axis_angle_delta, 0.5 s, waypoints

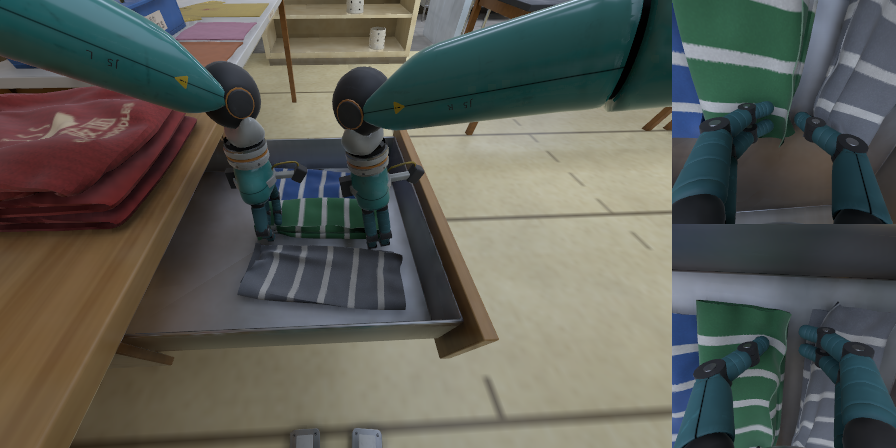R 446 -73 684, -8 -18 -98, -99 -11 10, 32, tips 0 -25 145, 12 24 147, -12 24 146. L 455 128 681, -11 -1 -99, -99 -9 11, 23, tips 0 20 146, 12 -19 147, -12 -19 147. Base. Head 0 52. Camera 183 0 1038, 62 0 -79, 0 -100 0

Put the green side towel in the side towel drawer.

right position: -0.2 -0.1 0.5; rotation: -0.13 0.99 0.03 8.8; gripper: 3.2; thumb: 0.0 0.0 0.0; index: 0.0 0.0 0.0; middle: 0.0 0.0 0.0
left position: -0.2 0.0 0.5; rotation: -0.12 0.99 0.00 8.7; gripper: 2.3; thumb: 0.0 0.1 -0.1; index: 0.0 0.0 0.0; middle: 0.0 0.0 0.0
base: 0.0 0.0 0.0
head: 0.0 -0.1
